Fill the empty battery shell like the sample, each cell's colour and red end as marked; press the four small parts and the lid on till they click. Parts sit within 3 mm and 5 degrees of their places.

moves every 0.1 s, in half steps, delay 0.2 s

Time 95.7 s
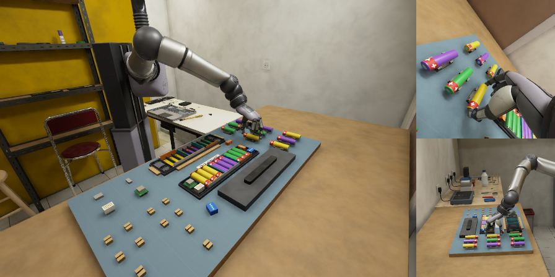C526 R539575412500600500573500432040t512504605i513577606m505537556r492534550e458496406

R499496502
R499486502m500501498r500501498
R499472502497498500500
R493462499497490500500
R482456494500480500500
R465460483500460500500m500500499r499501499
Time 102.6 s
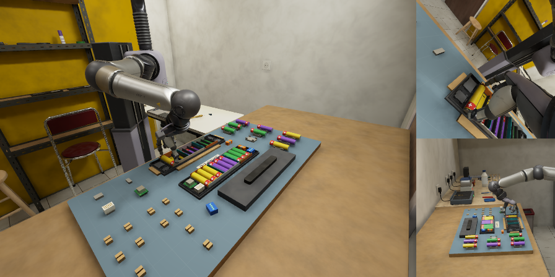C526 R468574375501600500427501568045t512501605i513580605m505538552r491536546e423516395

R500498503t500495500i500503500m500500505r501499504
R500488503m500500505r501499505
R502478504t501498500m500500505
R511470506500508500500m500500504r500499504
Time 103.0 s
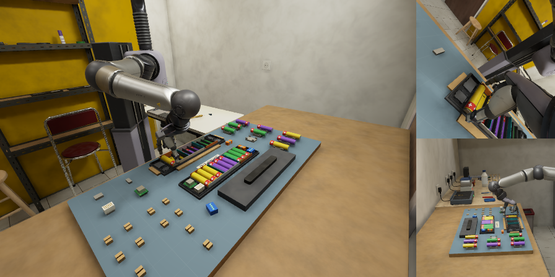C526 R468574375501600500427501568051t512496605i513583605m505537557r491535550e423516395

R524468511500520500500
R551470519500542500500
R578476527500562500500
R603482537500584500500
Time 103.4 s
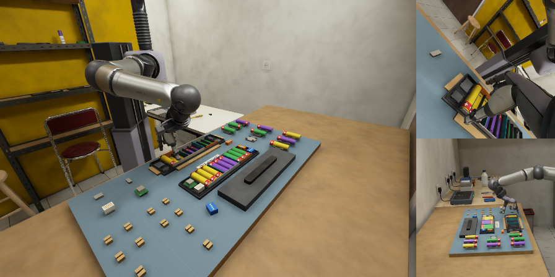C526 R469571376501600500429501571053t513495605i513584605m505537562r492534555e424516395

R621488543502600501500
R632492549502610501500
R636494550502614501500
R638496551501616498500
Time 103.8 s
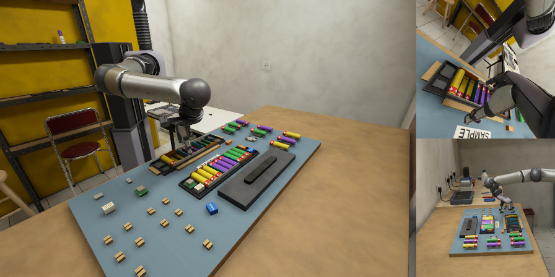C526 R483568380500600499462501593053t513495605i513584605m505537562r492533556e430519395

R639496549501616498500e519512505
R640498551501616498500e518512503
R639498549501616498500e519512505
R639498552501616498500e524516506
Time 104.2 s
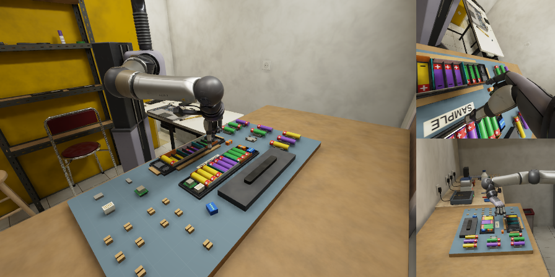C526 R504567388499600499523501597053t513495605i513584605m505537562r492533556e436521396

R638498551500616497500
R639498552500616497500
R640496551498616496500
R642496552498616496500
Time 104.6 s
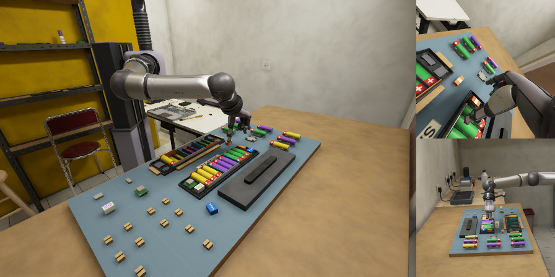C526 R526567395498600500576501565053t513495605i513584605m505537562r492533556e440523396

R642496552498616496500
R641496554498616496500e624522558
R638498551496614495500e637522578
R630502548496608495500
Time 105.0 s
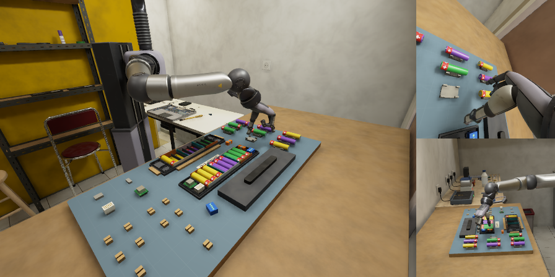C526 R545568401498600501599502516053t513495605i513584605m505537562r492533556e452526400

R615506541495598496500
R588508533495576496500
R560508524496554499500
R532506515496530499500
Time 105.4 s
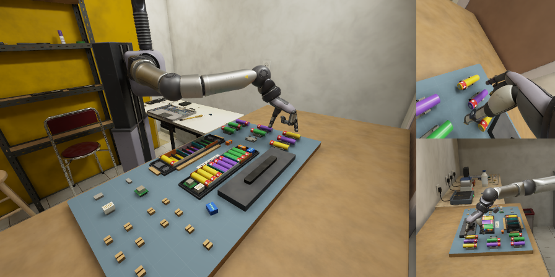C526 R567568409499600502590502457053t513495605i513584605m505537562r492533556e473529413

R512502507
hold
hold
hold
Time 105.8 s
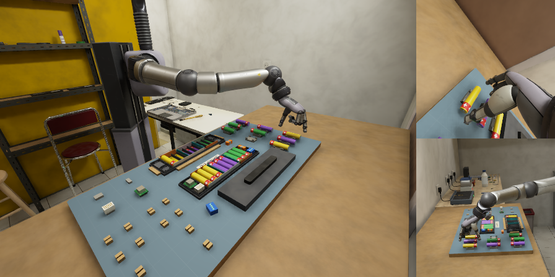C526 R577570412500600500574500432053t513495605i513584605m505537562r492533556e483528424

R500508503
R500516503
R499526504
R499526504
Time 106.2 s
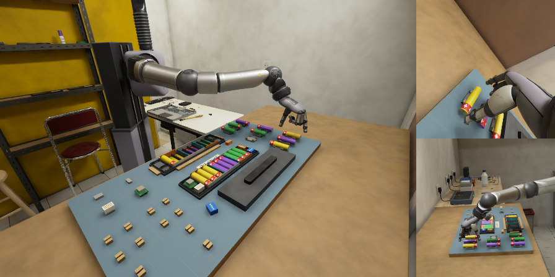C526 R577570412500600500573500432053t513495605i513584605m505537562r492533556e484528424

R499522504
R499514502
R499508502
hold
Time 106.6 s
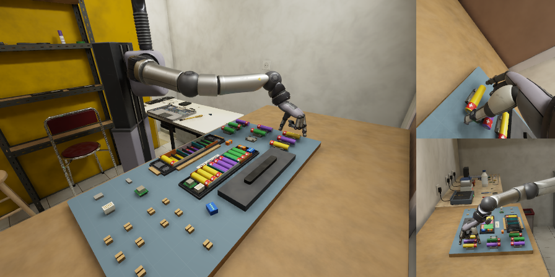C526 R577574413500600500573500432053t513495605i513584605m505537562r492533556e484529424

hold
Rt500503500i500496500
Rt500504500
Rt500504500i500496500
Rt500503500i500496500
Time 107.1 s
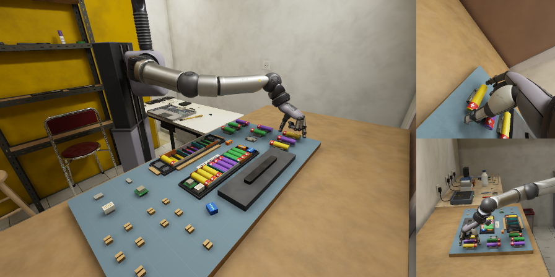C526 R577575412500600500573500432053t513495605i513584605m505537562r492533556e484530425

Rt500503500i500496500
Rt500503500i500496500
Rt500503500i500496500
Rt500501500i500498500
Rt499506500i500494500m500500499r500500499
Rt500511501i501490501m500500497r500500497
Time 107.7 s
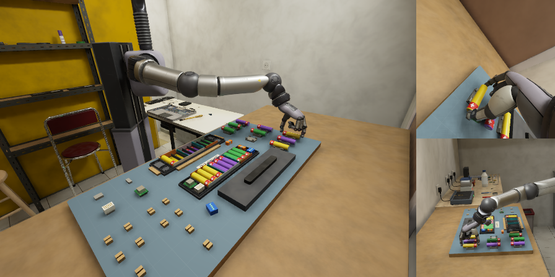C526 R577575412500600500573500432043t513501605i513576605m505537562r492533556e484530425

Rt500511501
Rt501512500i501488500m500500497r500500497
Rm500500497
Rr500500498
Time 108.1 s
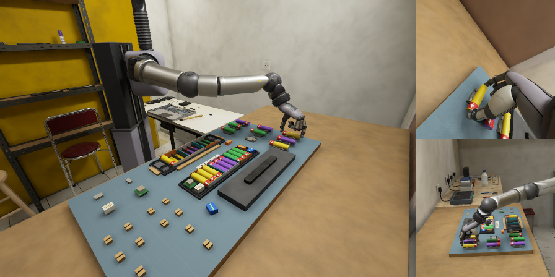C526 R577575412500600500573500432042t513502605i513575606m505537560r492534553e484530425

Rm500500497r500500498
hold
Rm500500498r500500498
Ri500489500m500500498r500501498
hold
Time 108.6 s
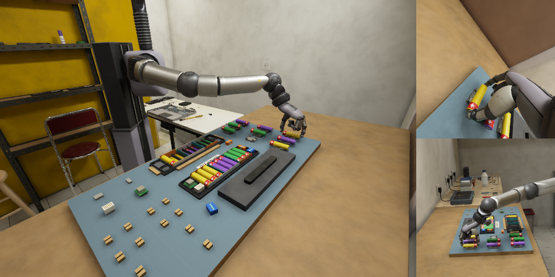C526 R577575412500600500573500432042t513502605i513574606m505537555r492534550e484530425

R498496503
Rm500501498r500501499
hold
hold
R497482500
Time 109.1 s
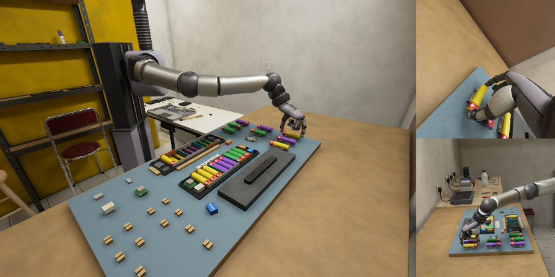C526 R577575413500600500573500432042t513502605i513574606m505538553r492535548e484530425

R496468502
R487458497500492500500
R474456495500480500500e468496460
R448460485500458500500
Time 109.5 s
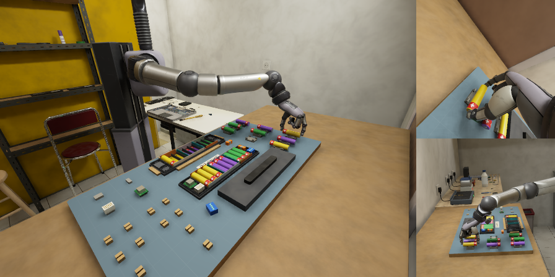C526 R577574412500600500573500432042t513502605i513574606m505538552r492535547e484529424

R424468477500438500500
R398476469500416500500
R379484464501400498500
R368490461501390498500
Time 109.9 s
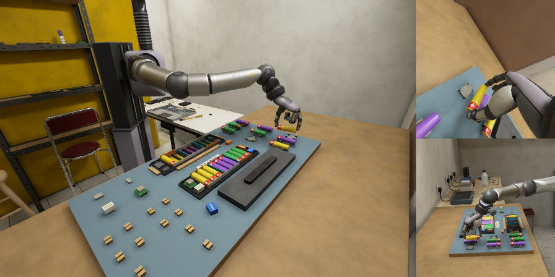C526 R570567410500600500587500451042t513502605i513574606m505538552r492535547e476528415

R364494460501386498500e369484434
R362494459501384498500e387486453
R364494460501384498500
R365494459501382498500
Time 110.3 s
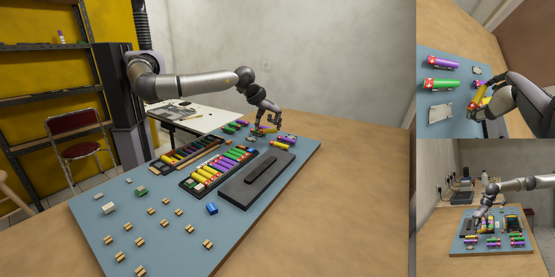C526 R552566405499600500600501499042t513502605i513574606m505538552r492535547e454526401

R365494459501382498500
R365496459501382498500
R365496459501382498500
R365496459503382500500
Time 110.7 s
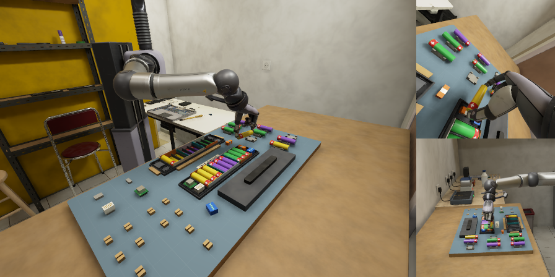C526 R528566397499600499577501564042t513502605i513574606m505538552r492535547e441523397

R365498459502382501500
R365498459502384501500
R365498459502384501500
R362500459502384501500
